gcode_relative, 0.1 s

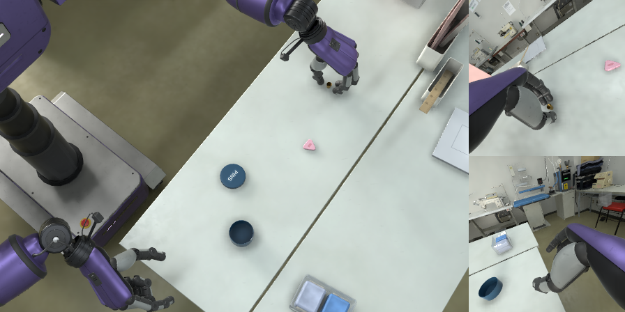R 798 -87 136, 44 58 -68, 79 -61 0, 68, tips 27 17 218, 27 147 219, 11 76 130, -17 70 116, -37 69 104. L 785 808 27, 0 0 -100, -96 -29 0, 36, tips 26 -50 217, 41 -113 219, 11 -113 219, -17 -70 116, -37 -68 104. Camera 1113 -90 1666, -24 27 -93, 78 63 -2

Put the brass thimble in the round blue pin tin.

T1 G91 G1 X0.0 Y0.0 Z0.0 A0.0 B0.0 C0.0 S68.5
T2 G91 G1 X0.0 Y0.0 Z0.0 A0.0 B0.0 C0.0 S26.4
